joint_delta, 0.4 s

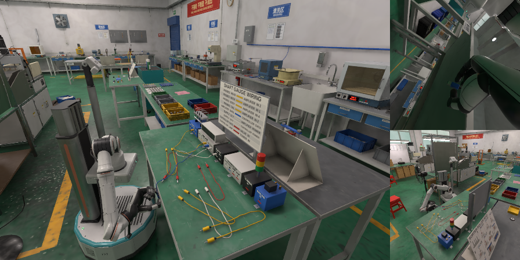R joints 72 58 86 -7 160 56, 445 -363 739, 95 29 6, -30 94 15, 12, tips 24 42 155, 25 91 157, 9 62 106, -14 57 94, -30 55 84. Torso joints 295. Base. Camera 606 -1226 1554, 4 91 -42, 100 -4 0

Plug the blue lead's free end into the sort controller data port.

R500500500501499500492t500505500i501494500m500500500r500500500l500500500 B500500500
